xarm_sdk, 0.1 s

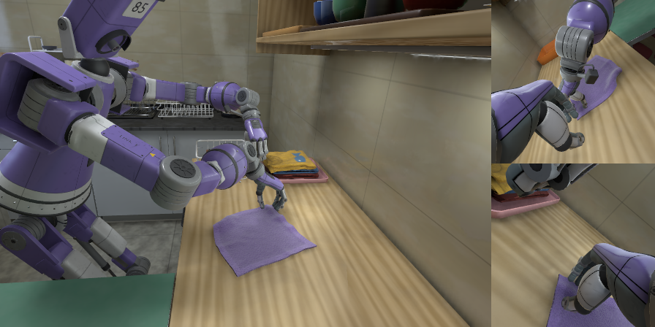R 592 20 24, 0 0 -100, 99 17 0, 28, tips 15 25 125, 21 68 125, 4 69 125, -13 69 122. L 537 133 153, 0 0 -100, -32 95 0, 27, tips 15 -26 124, 21 -68 126, 4 -68 125, -12 -68 122. Base. Camera 451 -825 528, 6 92 -38, 100 -5 4
right.set_servo_cartesian([591.9, 20.0, 24.3, -179.7, 0.2, 99.8])
right.set_gripper_position(252)
right.move_thumb(15.0, 25.1, 124.6)
right.move_index(20.8, 68.3, 125.5)
right.move_middle(4.0, 68.7, 125.0)
right.move_ring(-12.6, 68.7, 121.8)
left.set_servo_cartesian([536.7, 132.8, 153.1, 180.0, 0.0, -161.4])
left.set_gripper_position(241)
left.move_thumb(15.3, -25.9, 124.2)
left.move_index(20.8, -67.9, 125.5)
left.move_middle(4.2, -68.3, 124.9)
left.move_ring(-12.5, -68.4, 121.7)
base.move(0.0, 0.0, 0.0)

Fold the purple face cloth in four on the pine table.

right.set_servo_cartesian([592.5, 18.7, 40.3, -179.7, 0.2, 99.8])
right.set_gripper_position(253)
right.move_thumb(14.9, 25.2, 124.6)
right.move_index(20.9, 69.1, 125.6)
right.move_middle(3.9, 68.6, 124.9)
right.move_ring(-12.8, 68.1, 121.8)
left.set_servo_cartesian([536.7, 132.8, 153.2, 180.0, 0.0, -161.4])
left.set_gripper_position(240)
left.move_thumb(15.2, -25.2, 124.0)
left.move_middle(4.2, -69.0, 124.9)
left.move_ring(-12.7, -68.6, 121.8)
